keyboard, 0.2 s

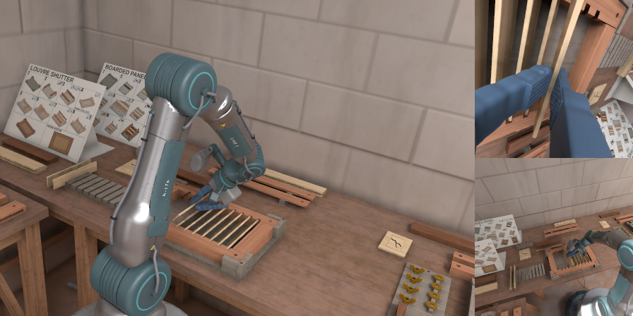R -54 681 1144, -55 77 33, -66 -64 39, 5. Base. Camera 761, 4 42 91, 99 -10 0

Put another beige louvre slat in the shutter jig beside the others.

> a6 f9 w4 q1 j2 x5
